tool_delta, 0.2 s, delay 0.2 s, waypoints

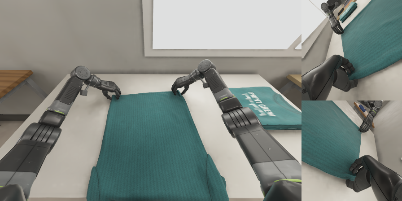R 189 492 502, -1 99 11, -100 -1 4, 26, tips 15 27 124, 21 69 125, 4 67 125, -13 66 122, -27 70 110. L -237 492 460, 1 99 10, -98 3 -18, 26, tips 14 -26 125, 21 -68 125, 4 -66 125, -13 -65 122, -28 -67 109. Base. Head 0 42. Camera 1308, 0 75 66, 100 0 0

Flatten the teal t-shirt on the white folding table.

R500501501501500500490t500506500i500496500m500494500r500492500l500491500 L502499502500500500484t501490500i500508500m500508500r500510500l500506500 B501500500
